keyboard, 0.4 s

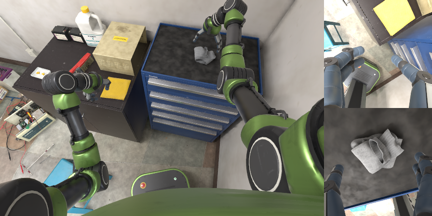R 253 610 721, 3 100 5, 86 0 -50, 126, tips 0 -75 145, 12 74 146, -12 74 147. L -287 609 400, -8 96 26, 77 -11 63, 50, tips 0 34 146, 12 -33 146, -12 -33 146. Base. Camera 1311, 0 89 46, 100 0 0

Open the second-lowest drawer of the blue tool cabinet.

R> f46 s1 k2 q2 j2 L> d41 f31 w16 i3 e9 j9 x1
